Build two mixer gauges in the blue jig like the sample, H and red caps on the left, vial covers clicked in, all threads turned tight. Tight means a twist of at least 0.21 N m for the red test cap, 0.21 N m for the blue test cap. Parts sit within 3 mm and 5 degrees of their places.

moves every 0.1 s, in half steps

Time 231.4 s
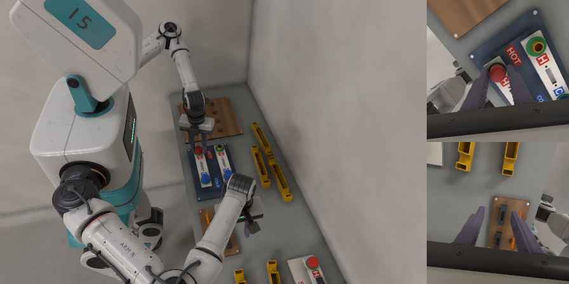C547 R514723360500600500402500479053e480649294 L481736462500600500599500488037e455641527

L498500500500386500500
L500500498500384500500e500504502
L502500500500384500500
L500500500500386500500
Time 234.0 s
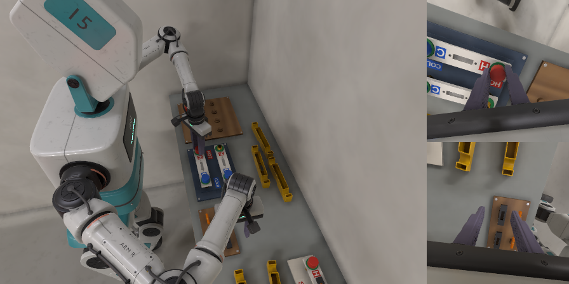C547 R514723360500600500402500479053e480649294 L481736461500600500446501584029e454646528

L500500500502614500500
L502500500500614500500
L502500500500614500500e503494496
L502500500500614498500
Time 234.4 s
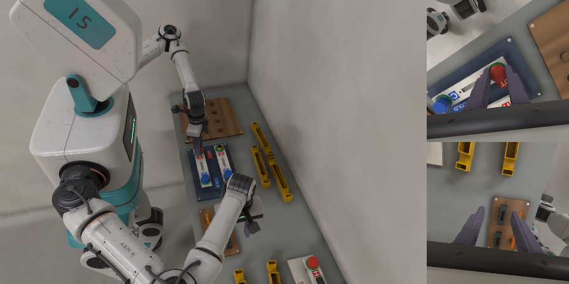C547 R514723360500600500402500479053e480649294 L481736461500600500530500595029e455643527

L502500500500614498500e503490496
L502500500500614498500
L502500500500614498500
L502500500500614498500e503488496
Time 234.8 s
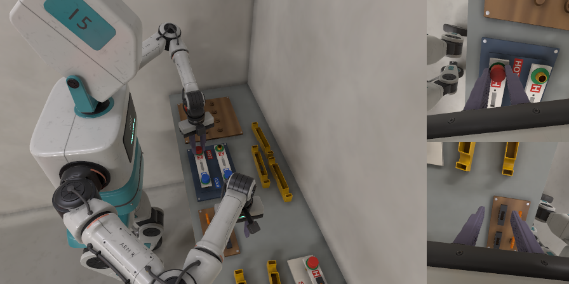C547 R514723360500600500402500479053e480649294 L481736461500600500592500538029e455642527

L502500500500614500500
L502500500500614500500
L502500498500614498500e502492498
L502500498500614498500
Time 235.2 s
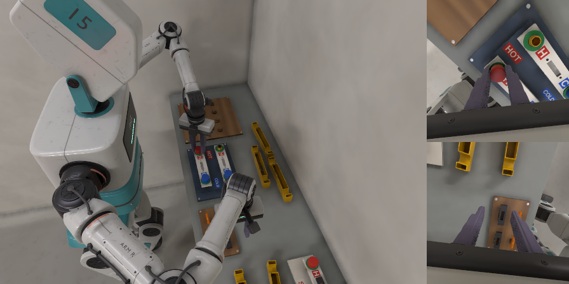C547 R514723360500600500402500479053e480649294 L481736462500600500588500453029e456640526

L502500498500614498500e502486498
L502500498498614498500
L502500498500614500500
L502500498500614500500
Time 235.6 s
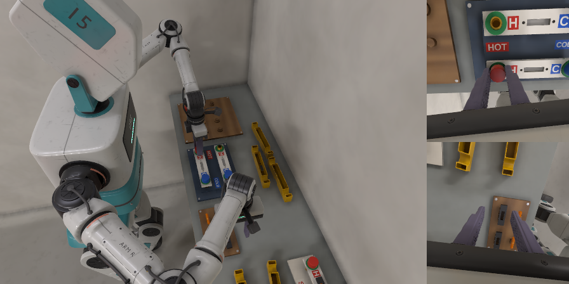C547 R514723360500600500402500479053e480649294 L481736462500600501521501402029e457638525

L502500498498614500500e500490498
L500500498498614498500
L500500498500614498500
L500500498500608500510e503490496
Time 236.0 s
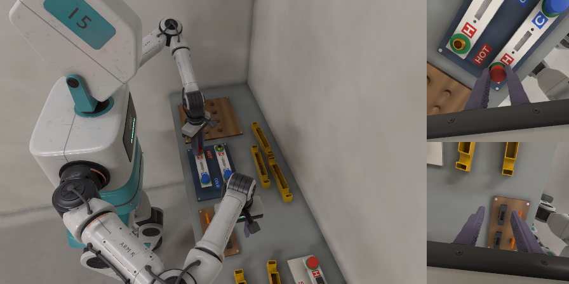C547 R514723360500600500402500479053e480648294 L481736462500600500447501415029e457636525

L500500498498574500507
L500500498498528500500
L500500502500464500500
L500500502500412500500
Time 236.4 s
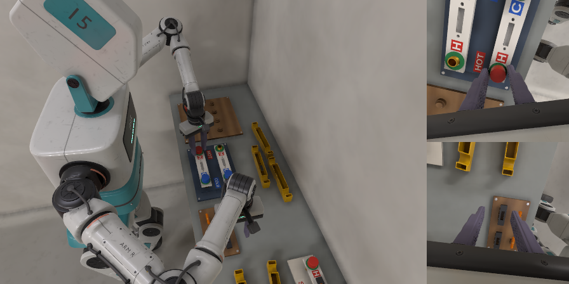C547 R514723360500600500402500479053e480649294 L481736461500600500419500442039e457636524

L500500500500392500500e500506502
L500500500500390500500
L500500500500390500500
L498502500498388500500e495506505
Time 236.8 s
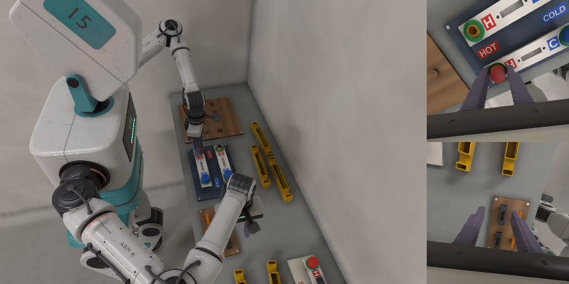C547 R514723360500600500402500479053e480648294 L481736461500600500497501400036e457638525

L500500500498388500500
L500500500500388500500
L500500500500388500500e500508500
L500500500498390500500
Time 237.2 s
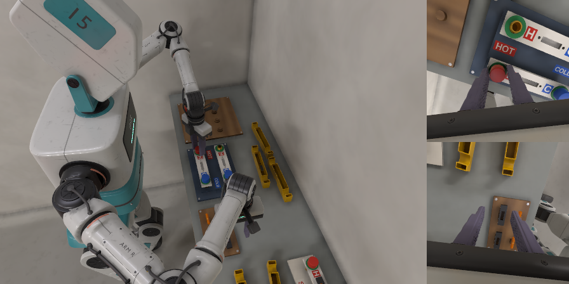C547 R514723360500600500402500479053e480649294 L481736461501600501574500432036e456639526

L500500500498390500500
L500500500500388500500e500506502
L500500500500388500500
L500500500500388500500e497508504
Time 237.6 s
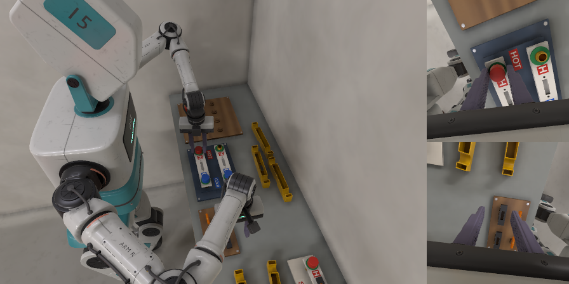C547 R514723360500600500402500479053e480648294 L481736461500600500599500511036e456641526

L500500500498388500500
L500500500498390500500e498502500
L500500500500390500500
L500500500500388500500
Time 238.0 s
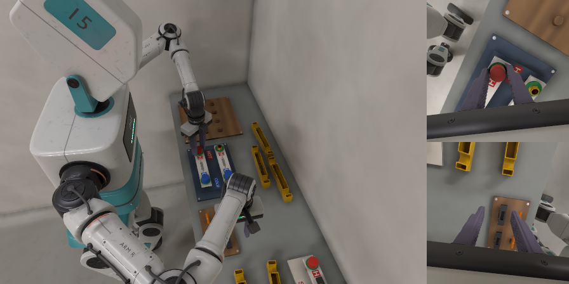C547 R514723360500600500402500479053e480649294 L481736461500600500557500582036e455642527

L500500500500388500500
L500500500500390500463e497510504
L500500500500390500500
L500500500500396500500e497504504
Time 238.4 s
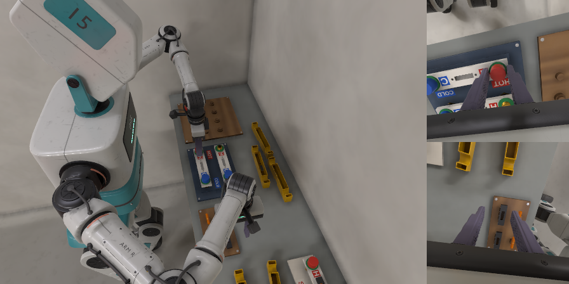C547 R514723360500600500402500479053e480649294 L481736461500600500475500597036e454645528

L500500500500436500500
L500500498500478500500
hold
hold
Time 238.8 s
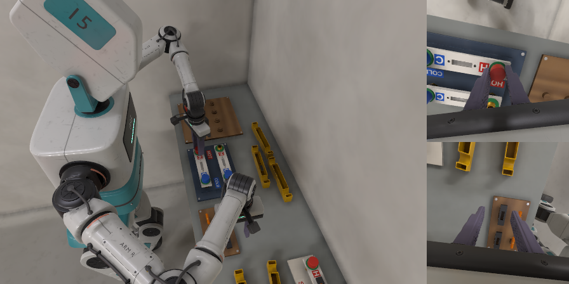C547 R514723360500600500402500479053e480649294 L481736462500600500448500586030e454645528

hold
hold
L500500500500548500500
L500502500500596500500
L500502500500612500500e502486498
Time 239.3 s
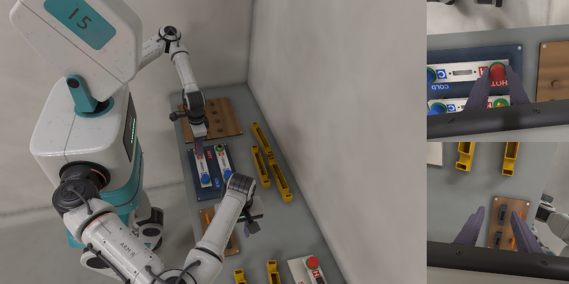C547 R514723360500600500402500479053e480649294 L481736461500600501482500598030e455645527

L500502500500612500500
L500502500500612500500
L500502500500612500500
L500502500500612500500e502488498
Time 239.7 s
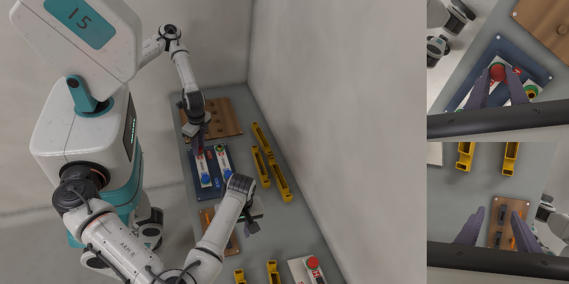C547 R514723360500600500402500479053e480649294 L481736461500600500563500578030e455643527

L500502500500612500500
L500502500502612500500
L500502500500612500500
L502502502500614500500e503488496
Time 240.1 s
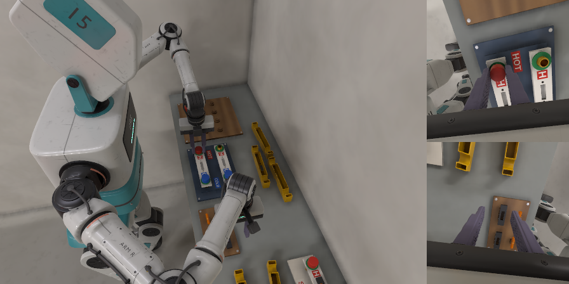C547 R514723360500600500402500479053e480648294 L481736461500600500600500503030e455641526

L502500502500614498500
L502500500500612498500
L502500500500612498500e503490496
L502500500500612498500
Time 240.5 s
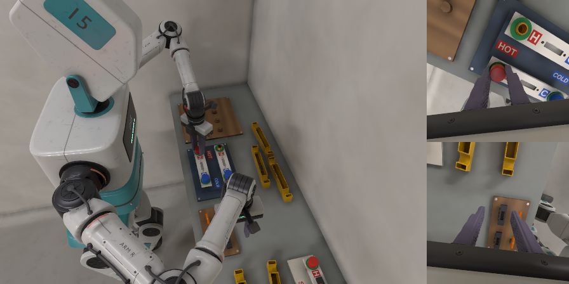C547 R514723360500600500402500479053e480649294 L481736461500600500567500426030e456639526

L502500500500608498500
L502500500500582498500
L498500500500474500500
hold
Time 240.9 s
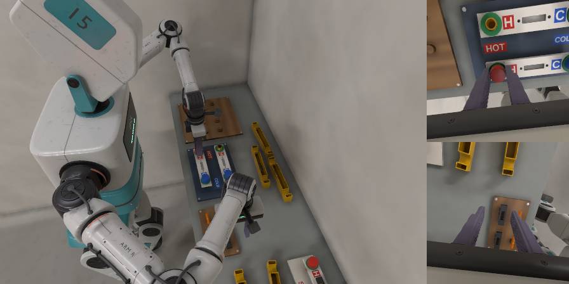C547 R514723360500600500402500479053e480649294 L481736462501600500534500406030e456639526

L498500500500480502500
hold
hold
L498500498500528502500e505490495
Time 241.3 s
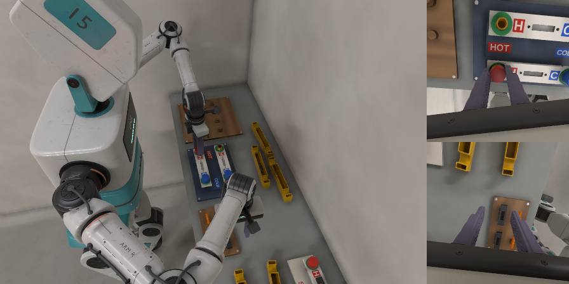C547 R514723360500600500402500479053e480649294 L481736462500600500542500409030e456639526

L498500498500558502500
L498500498500564500500
L498500500500562500500
L500500498500554500500
